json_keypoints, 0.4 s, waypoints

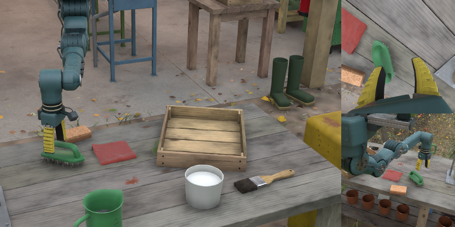R 225 535 104, 1 0 -100, 62 78 0, 66. Base. Camera 496 2033 983, -37 -81 -45, -91 41 2
{"arm": {"points": [223.9, 534.8, 223.8, 197.9, 500.8, 103.7, 251.5, 568.6, 104.0]}, "base": [0.0, 0.0, 0.000]}

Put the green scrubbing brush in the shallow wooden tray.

{"arm": {"points": [195.9, 490.7, 224.2, 168.0, 458.1, 104.1, 224.8, 522.6, 104.2]}}
